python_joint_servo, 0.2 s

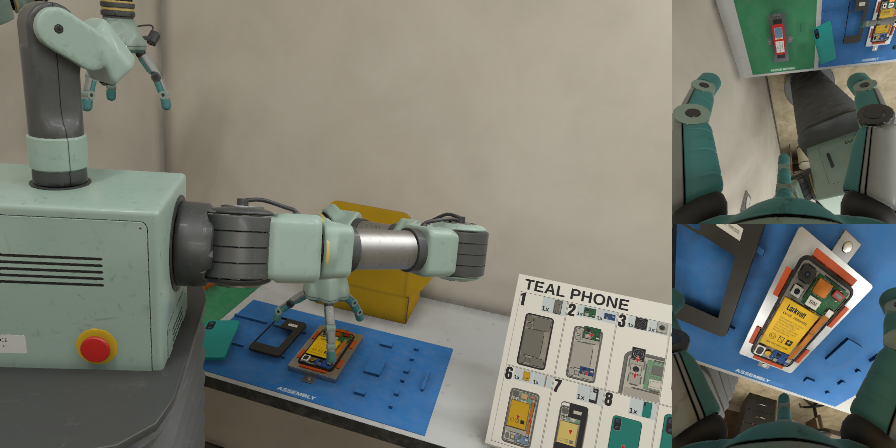R joints 70 72 -84 121 -132 98 -47, 378 -364 50, 0 1 -100, -40 -92 -1, 142, tips 0 -105 131, 90 52 133, -91 52 132. L joints 135 11 -99 65 -101 137 -84, 465 46 495, 0 0 -100, 0 -100 0, 142, tips 0 82 147, 71 -41 147, -71 -41 147. Torso joints 355. Base. Camera -669 -278 666, 94 -9 -33, -7 -100 7
right.servo_j([1.227, 1.255, -1.468, 2.116, -2.303, 1.719, -0.812])
right.gripper.move(0.142)
right.move_thumb(0.000, -0.105, 0.131)
right.move_index(0.090, 0.052, 0.133)
right.move_middle(-0.091, 0.052, 0.132)
left.servo_j([2.351, 0.185, -1.730, 1.141, -1.770, 2.397, -1.473])
left.gripper.move(0.142)
left.move_thumb(0.000, 0.082, 0.147)
left.move_index(0.071, -0.041, 0.147)
left.move_middle(-0.071, -0.041, 0.147)
torso.move(0.355)
base.move(0.000, 0.000, 0.000)

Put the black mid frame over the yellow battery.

right.servo_j([1.234, 1.151, -1.458, 2.098, -2.326, 1.743, -0.742])
right.move_thumb(0.000, -0.094, 0.137)
right.move_index(0.079, 0.046, 0.140)
right.move_middle(-0.080, 0.046, 0.139)
